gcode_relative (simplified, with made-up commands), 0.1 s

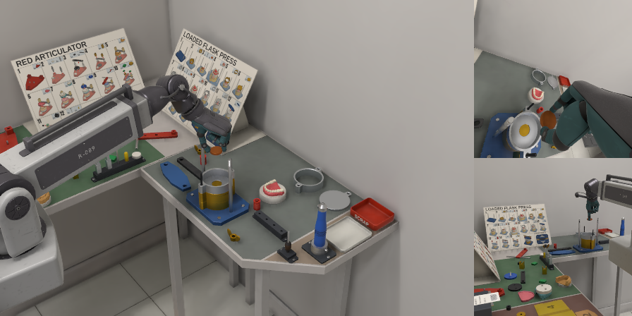R 641 51 1043, 0 0 -100, 87 -50 0, 13, tips 15 21 122, 15 65 123, 7 33 70, -8 29 64, -17 31 57. Base. Camera -122 -1188 2029, 45 68 -57, 83 -56 -1

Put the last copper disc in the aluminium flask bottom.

G91 G1 X0.0 Y0.7 Z-21.7 A0.0 B0.0 C-0.2 S0.1
